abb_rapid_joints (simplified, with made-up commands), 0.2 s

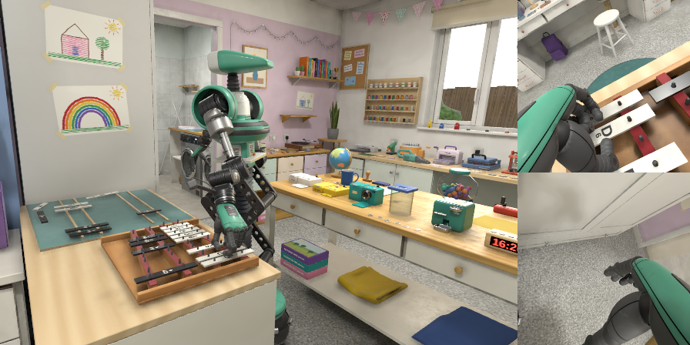R joints -15 8 0 138 0 -97 0, 316 -242 64, -24 -14 -96, 97 1 -24, 96, tips 15 -12 123, 21 106 124, 4 106 125, -13 107 122, -28 104 102. L joints -26 13 106 83 9 -67 48, -241 740 39, 14 18 -97, 80 -60 0, 15, tips 17 -26 106, 17 -68 108, 6 -43 73, -10 -41 63, -21 -39 58. Torso joints 322. Base. Camera -570 1511 442, 28 -94 -20, -96 -29 3
T_ROB_R: MoveAbsJ [-14.9,7.8,0.1,138.3,-0.1,-97.3,-0.4], v10, fine, tool0;
T_ROB_R: g_MoveTo 96.0;
T_ROB_R: Set_thumb [15.0,-12.1,123.1];
T_ROB_R: Set_index [21.1,105.7,124.2];
T_ROB_R: Set_middle [4.0,106.3,125.3];
T_ROB_R: Set_ring [-12.5,106.7,121.6];
T_ROB_R: Set_little [-28.1,104.4,102.2];
T_ROB_L: MoveAbsJ [-26.2,12.6,105.5,82.8,8.6,-66.7,48.1], v10, fine, tool0;
T_ROB_L: g_MoveTo 14.7;
T_ROB_L: Set_thumb [17.0,-25.9,106.2];
T_ROB_L: Set_index [17.4,-67.9,108.3];
T_ROB_L: Set_middle [6.4,-43.3,73.2];
T_ROB_L: Set_ring [-9.7,-40.7,62.5];
T_ROB_L: Set_little [-21.4,-39.3,57.8];
Set_torso [322.2];
Set_base [0.0,0.0,0.0];

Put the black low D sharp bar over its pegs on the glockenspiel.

T_ROB_R: Set_thumb [14.9,-12.0,123.1];
T_ROB_L: g_MoveTo 15.2;
T_ROB_L: Set_thumb [16.9,-26.0,106.1];
T_ROB_L: Set_index [17.4,-68.0,108.2];
T_ROB_L: Set_middle [5.7,-43.2,74.3];
T_ROB_L: Set_ring [-9.7,-40.7,64.1];
T_ROB_L: Set_little [-21.4,-39.2,59.3];
Set_base [0.1,0.0,0.0];
